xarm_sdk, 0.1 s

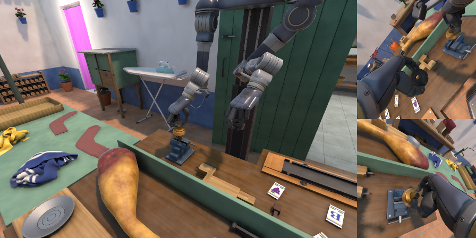R 473 -124 169, 0 0 -100, 86 -51 -1, 14, tips 17 27 107, 18 67 108, 7 44 68, -10 41 61, -22 40 55. L 415 118 233, 0 0 -100, -94 34 0, 52, tips 15 -13 124, 24 -79 125, 6 -80 126, -10 -43 56, -22 -42 51. Base. Camera 996 284 555, -70 -55 -46, -60 80 -4
right.set_servo_cartesian([473.5, -123.7, 169.3, -179.7, 0.0, 59.1])
right.set_gripper_position(122)
right.move_thumb(17.4, 26.5, 106.6)
right.move_index(17.6, 66.6, 107.5)
right.move_middle(6.5, 44.0, 68.3)
right.move_ring(-10.0, 41.3, 60.9)
right.move_little(-21.9, 40.1, 54.7)
left.set_servo_cartesian([414.5, 118.3, 233.1, -179.8, -0.1, -110.0])
left.set_gripper_position(458)
left.move_thumb(15.4, -12.6, 124.2)
left.move_index(24.1, -79.1, 125.3)
left.move_middle(6.2, -79.5, 125.9)
left.move_ring(-10.0, -43.1, 55.8)
left.move_little(-22.0, -41.9, 50.6)
base.move(0.0, 0.0, 0.0)

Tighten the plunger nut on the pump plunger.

right.set_servo_cartesian([474.6, -124.1, 168.7, -180.1, -0.1, 82.1])
right.set_gripper_position(117)
right.move_thumb(17.3, 26.8, 106.7)
right.move_index(17.6, 66.8, 107.5)
right.move_middle(6.5, 44.0, 73.3)
right.move_ring(-10.0, 41.3, 62.9)
right.move_little(-21.7, 40.5, 56.8)
left.set_servo_cartesian([414.9, 118.7, 233.0, -179.8, 0.0, -110.0])
left.set_gripper_position(326)
left.move_thumb(15.9, -24.7, 123.2)
left.move_index(23.5, -74.0, 124.6)
left.move_middle(6.1, -73.7, 124.9)
left.move_ring(-10.1, -43.3, 55.7)
left.move_little(-21.6, -41.9, 50.5)
